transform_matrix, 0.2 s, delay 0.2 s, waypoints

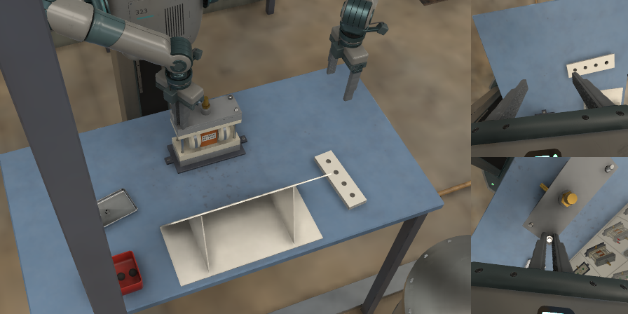R 479 -62 1079, 0 0 -100, 88 47 0, 12. L 538 399 1119, 0 0 -100, 100 -3 0, 98. Base. Camera 1532 -394 2420, -53 26 -81, 39 92 3
right matrix: -0.472 0.882 -0.005 0.479 0.882 0.472 -0.001 -0.062 0.002 -0.005 -1.000 1.079; gripper: 0.012
left matrix: 0.034 0.999 -0.003 0.538 0.999 -0.034 -0.003 0.399 -0.004 -0.003 -1.000 1.119; gripper: 0.098
base: 0.000 0.000 0.000

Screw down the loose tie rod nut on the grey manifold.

right matrix: -0.482 0.876 -0.002 0.479 0.876 0.482 -0.007 -0.062 -0.005 -0.005 -1.000 1.080; gripper: 0.026
left matrix: 0.028 1.000 -0.002 0.538 1.000 -0.028 -0.001 0.399 -0.002 -0.002 -1.000 1.119
